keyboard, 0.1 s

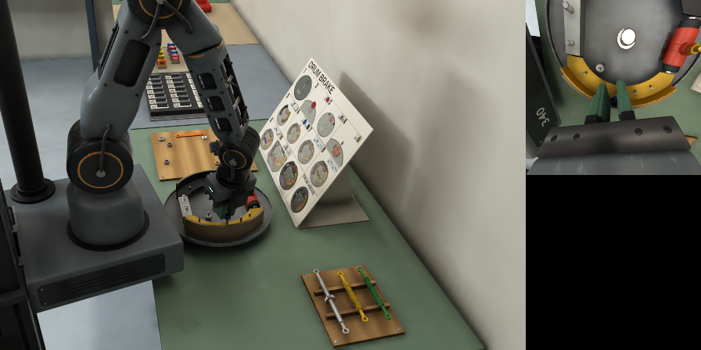R -39 718 924, -15 97 21, 81 0 58, 14. Base. Camera 807, 4 56 83, 100 -7 0

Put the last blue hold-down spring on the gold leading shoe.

> f5 x8
